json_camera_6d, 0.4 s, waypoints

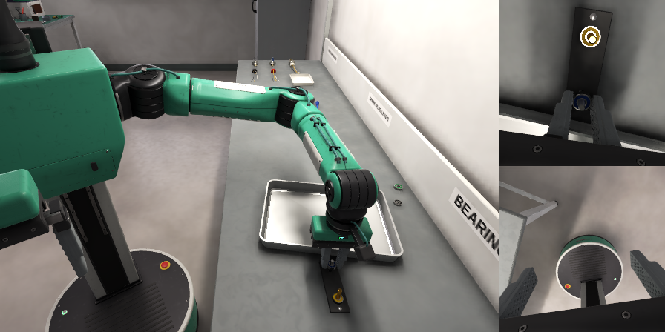R -242 127 306, 0 82 57, -84 31 -44, 110. L 183 212 661, 0 82 58, -100 -3 3, 21. Base. Camera 592, 0 -82 -57
{"right": {"position": [-0.242, 0.127, 0.306], "rotation": [0.536, 0.485, -0.691, -0.844, 0.306, -0.440], "gripper": 0.110}, "left": {"position": [0.183, 0.212, 0.661], "rotation": [-0.041, 0.576, -0.817, -0.999, -0.025, 0.032], "gripper": 0.021}, "base": [0.000, 0.000, 0.000]}

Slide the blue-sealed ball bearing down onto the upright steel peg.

{"right": {"position": [-0.242, 0.127, 0.306], "rotation": [0.536, 0.484, -0.691, -0.844, 0.307, -0.440], "gripper": 0.110}, "left": {"position": [0.183, 0.221, 0.667], "rotation": [-0.035, 0.572, -0.819, -0.999, -0.025, 0.026], "gripper": 0.000}, "base": [0.000, 0.000, 0.000]}
